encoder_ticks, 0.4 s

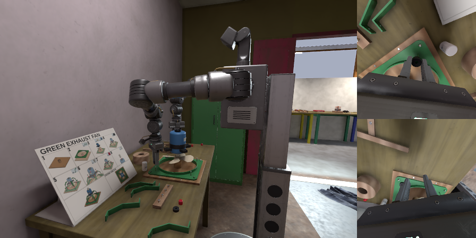R joints 100 28 -123 107 -58 5 41, 486 -210 142, -5 7 -100, -82 -57 0, 34. L joints 87 14 -113 95 -66 -5 39, 491 117 78, -1 0 -100, 74 -67 -1, 24. Torso joints 788. Base. Camera 50 949 459, 34 -93 -14, -94 -34 0
3191,2370,651,3265,1392,2102,2518,34,3035,2206,758,3132,1293,1991,2490,24,788,0,0,2048

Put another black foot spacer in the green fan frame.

3188,2370,650,3262,1394,2101,2516,34,3019,2195,742,3099,1317,1984,2489,0,790,0,0,2048
